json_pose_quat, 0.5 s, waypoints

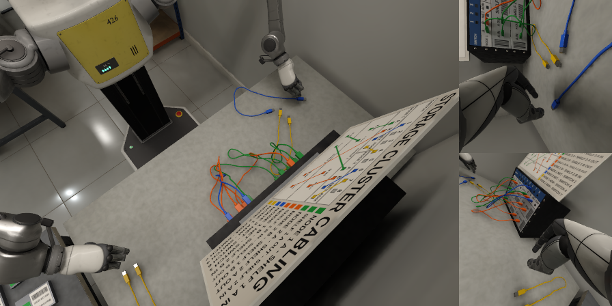R 621 -347 193, 13 21 -97, 66 71 25, 8, tips 16 34 134, 17 68 135, 7 47 80, -11 43 71. L 523 548 70, 46 53 -71, -76 65 0, 14, tips 15 -29 134, 17 -72 135, 7 -47 80, -11 -43 71. Base. Camera 829 -98 941, -29 24 -93, 65 76 -1
{"right": {"position": [0.621, -0.347, 0.193], "rotation": [0.023, 0.361, 0.924, 0.124], "gripper": 0.008, "thumb": [0.016, 0.034, 0.134], "index": [0.017, 0.068, 0.135], "middle": [0.007, 0.047, 0.080], "ring": [-0.011, 0.043, 0.071]}, "left": {"position": [0.523, 0.548, 0.070], "rotation": [0.346, -0.384, 0.841, 0.158], "gripper": 0.014, "thumb": [0.015, -0.029, 0.134], "index": [0.017, -0.072, 0.135], "middle": [0.007, -0.047, 0.080], "ring": [-0.011, -0.043, 0.071]}, "base": [0.000, 0.000, 0.000]}

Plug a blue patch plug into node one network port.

{"right": {"rotation": [0.022, 0.361, 0.924, 0.125], "index": [0.017, 0.069, 0.136], "middle": [0.007, 0.048, 0.080], "ring": [-0.011, 0.044, 0.070]}, "left": {"position": [0.535, 0.561, 0.012], "rotation": [0.351, -0.370, 0.846, 0.153], "index": [0.016, -0.072, 0.135], "middle": [0.007, -0.047, 0.079]}}
